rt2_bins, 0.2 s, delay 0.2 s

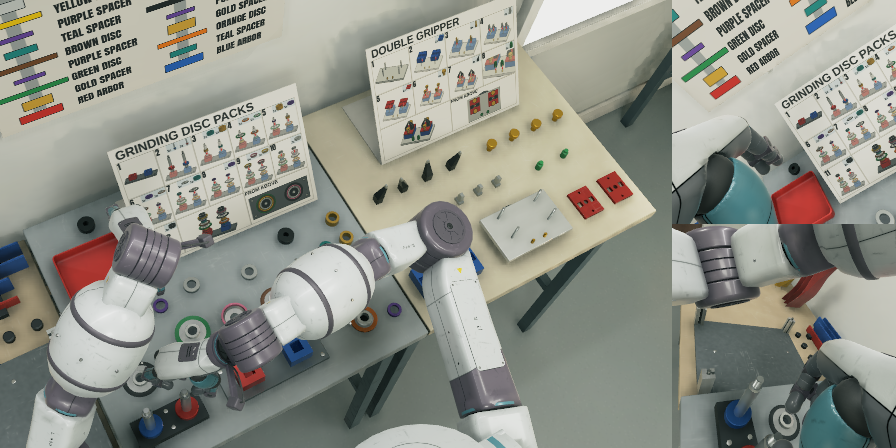R 552 195 161, -5 4 -100, 65 76 -1, 17, tips 24 31 134, 26 84 135, 8 54 93. L 769 166 298, 0 0 -100, -100 0 0, 119, tips 21 14 152, 30 -130 154, 6 -130 154. Base. Camera 86 334 1676, 36 -33 -87, -50 -86 11

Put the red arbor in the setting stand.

0 128 128 109 128 128 128 218 128 128 128 128 128 128 128 128 128 128 128 128 128 128 128 0 128 128 128 128 128 128 128 128 128 128 128 128
